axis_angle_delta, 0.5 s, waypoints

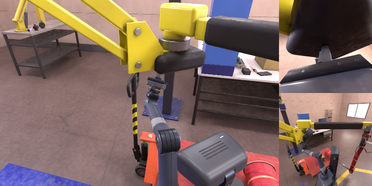R 211 -515 1474, -17 -52 84, -95 32 0, 0. Camera 60 488 1892, 24 -83 -51, -96 -27 -1

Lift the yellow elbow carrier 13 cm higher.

position: -1.6 -1.0 3.0; rotation: 0.11 -0.99 0.09 0.3
